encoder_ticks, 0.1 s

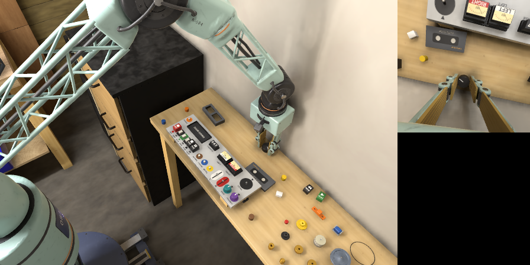R joints 13 51 91 5 32 -24, 905 -192 28, 12 2 -99, -12 99 0, 37. Torso joints 164. Base. Camera 331 -625 947, 33 54 -78, 84 -55 -2
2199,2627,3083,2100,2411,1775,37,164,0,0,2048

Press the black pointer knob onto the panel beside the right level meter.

2199,2627,3083,2100,2411,1775,28,164,0,0,2048
